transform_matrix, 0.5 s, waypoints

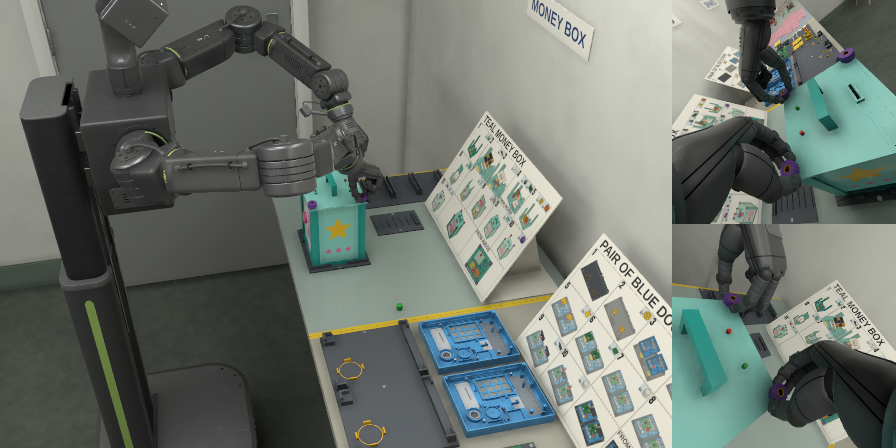R 531 -73 187, -1 -1 -100, 88 47 -2, 13, tips 12 27 104, 20 53 105, 5 52 105, -8 33 51, -17 33 46. L 531 67 188, 0 2 -100, -37 93 2, 13, tips 14 -27 104, 20 -52 105, 5 -52 105, -8 -34 51, -18 -33 46. Base. Camera 198 -1426 1092, 16 80 -58, 98 -21 -2
right matrix: -0.470 0.883 -0.012 0.531 0.883 0.469 -0.010 -0.073 -0.003 -0.015 -1.000 0.187; gripper: 0.013; thumb: 0.012 0.027 0.104; index: 0.020 0.053 0.105; middle: 0.005 0.052 0.105; ring: -0.008 0.033 0.051; little: -0.017 0.033 0.046
left matrix: -0.929 -0.371 0.000 0.531 -0.371 0.929 0.021 0.067 -0.008 0.020 -1.000 0.188; gripper: 0.013; thumb: 0.014 -0.027 0.104; index: 0.020 -0.052 0.105; middle: 0.005 -0.052 0.105; ring: -0.008 -0.034 0.051; little: -0.018 -0.033 0.046
base: 0.000 0.000 0.000

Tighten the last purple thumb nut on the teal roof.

right matrix: 0.116 0.993 0.005 0.533 0.993 -0.116 -0.001 -0.073 -0.001 0.005 -1.000 0.189; gripper: 0.000; thumb: 0.014 0.040 0.100; index: 0.019 0.046 0.103; middle: 0.005 0.046 0.103; ring: -0.008 0.034 0.049; little: -0.018 0.034 0.044
left matrix: -0.976 0.219 0.002 0.531 0.219 0.976 -0.005 0.066 -0.003 -0.004 -1.000 0.189; gripper: 0.000; thumb: 0.014 -0.039 0.100; index: 0.019 -0.046 0.103; middle: 0.005 -0.046 0.102; ring: -0.008 -0.034 0.049; little: -0.018 -0.035 0.043
base: 0.000 0.000 0.001
